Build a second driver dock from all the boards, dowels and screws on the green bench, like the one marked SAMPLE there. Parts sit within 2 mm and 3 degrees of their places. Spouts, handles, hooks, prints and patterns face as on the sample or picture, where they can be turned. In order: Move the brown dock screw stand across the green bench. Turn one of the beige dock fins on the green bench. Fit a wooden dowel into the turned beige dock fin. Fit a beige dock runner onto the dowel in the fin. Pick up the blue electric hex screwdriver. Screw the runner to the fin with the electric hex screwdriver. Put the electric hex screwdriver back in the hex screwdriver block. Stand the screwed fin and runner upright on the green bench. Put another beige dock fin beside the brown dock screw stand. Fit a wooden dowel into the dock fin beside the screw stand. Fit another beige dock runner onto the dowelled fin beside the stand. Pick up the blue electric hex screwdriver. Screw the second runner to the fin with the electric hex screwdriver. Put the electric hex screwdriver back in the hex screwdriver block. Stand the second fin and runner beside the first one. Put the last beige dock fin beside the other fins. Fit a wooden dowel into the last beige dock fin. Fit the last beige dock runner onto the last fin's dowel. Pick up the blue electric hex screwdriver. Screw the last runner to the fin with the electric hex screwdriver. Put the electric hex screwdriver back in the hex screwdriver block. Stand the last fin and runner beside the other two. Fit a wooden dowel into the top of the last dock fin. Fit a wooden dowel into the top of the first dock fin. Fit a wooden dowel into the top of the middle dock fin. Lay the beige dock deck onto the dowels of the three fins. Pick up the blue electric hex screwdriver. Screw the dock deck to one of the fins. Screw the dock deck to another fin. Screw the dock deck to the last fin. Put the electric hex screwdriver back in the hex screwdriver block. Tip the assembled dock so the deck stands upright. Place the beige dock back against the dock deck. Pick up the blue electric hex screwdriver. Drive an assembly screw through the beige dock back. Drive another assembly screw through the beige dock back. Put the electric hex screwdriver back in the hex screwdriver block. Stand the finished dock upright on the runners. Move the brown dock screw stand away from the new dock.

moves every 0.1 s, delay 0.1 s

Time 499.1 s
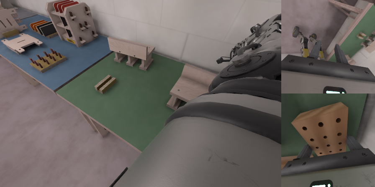C550 R630628373522597486553500585090e584537330 L377585255535586538526453584042e393560175 E454550

R500503500
hold
hold
hold
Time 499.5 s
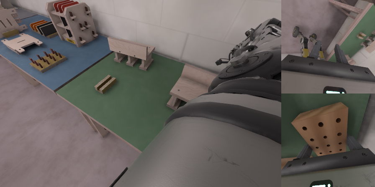C550 R630629374522597486553500585090e583538330 L377585255535586538526453584042e393560175 E454550

R500501500500500500520
hold
hold
hold
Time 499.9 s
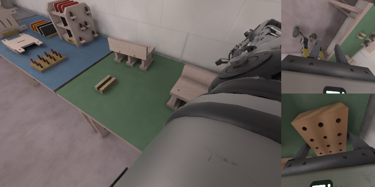C550 R630629374522597486553500585110e583539331 L377585255535586538526452584042e393560175 E454550

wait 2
R500497500
R500493500
R500484500
R500474500
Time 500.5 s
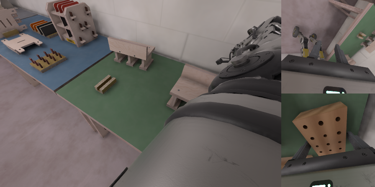C550 R630626374522596486553500585110e585535330 L377585255535586538526453584042e393560175 E454550

R500464500
R500456500
R500449500e518472479
R500445500e515473477
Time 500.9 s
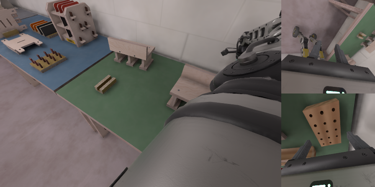C550 R630608374522597486553500585110e592522322 L377585255535586538526453584042e393560175 E454550

R500443499e512476481
R500443499e508478483
R500443500
R500443500
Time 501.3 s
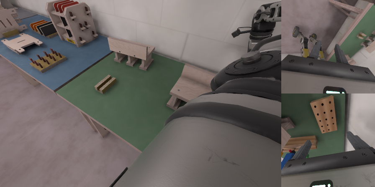C550 R630584374522597486553499585110e596513315 L377585255535586538526453584042e393560175 E454550

R500445500
R500448500
R500458500
R500472500
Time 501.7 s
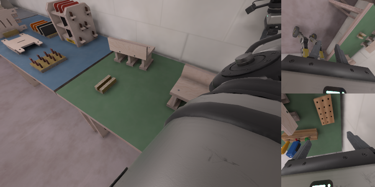C550 R630562374522596486553500585110e595506313 L377585255535586538526452584042e393560175 E454550

R500486500
R500495500
hold
hold
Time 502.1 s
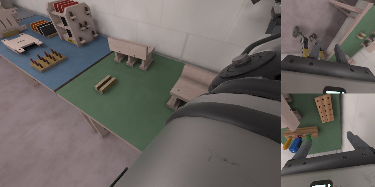C550 R630558374522597486553500585110e594505313 L377585255535586538526452584042e393560175 E454550

hold
hold
hold
R500500500
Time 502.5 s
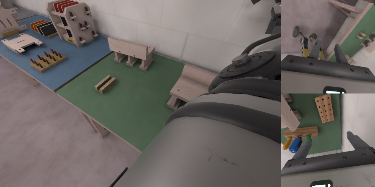C550 R630558374522597486553500585110e594505313 L377585255535586538526452584042e393560175 E454550

hold
hold
hold
hold
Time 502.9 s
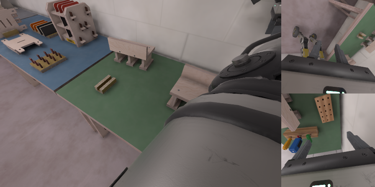C550 R630558374522597486553500585110e594505313 L377585255535586538526452584042e393560175 E454550

done
